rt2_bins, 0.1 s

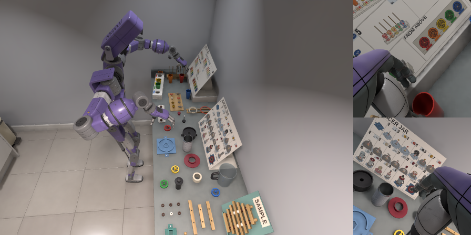R 292 -390 1193, 0 0 -100, 100 0 0, 96, tips 15 -12 123, 21 106 124, 4 106 125, -13 107 122. L 509 439 983, 0 -1 -100, -94 34 0, 59, tips 15 -9 124, 23 -83 126, 6 -84 126, -10 -40 66. Base. Camera 267 -1187 2070, 9 69 -72, 100 -9 4

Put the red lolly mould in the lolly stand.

0 128 128 128 128 128 128 0 128 128 128 128 128 128 128 128 128 128 128 128 128 128 128 128 128 128 97 128 128 128 128 128 128 128 128 128 128 128 128 128 128 128
